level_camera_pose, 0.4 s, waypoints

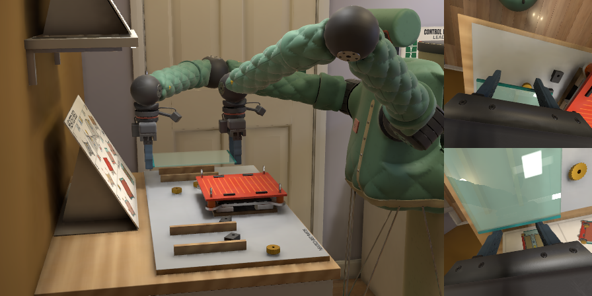R -219 429 1645, -1 100 0, 15 1 -99, 70. L 34 429 1684, 1 100 0, 16 0 -99, 70. Base. Camera 501, 0 23 97, 100 1 0
R445607661499600500515501401070 L509607671501600500516500401070 B500500500

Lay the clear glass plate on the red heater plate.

R457599643501600500516500401069 L517598653500600500516500401070
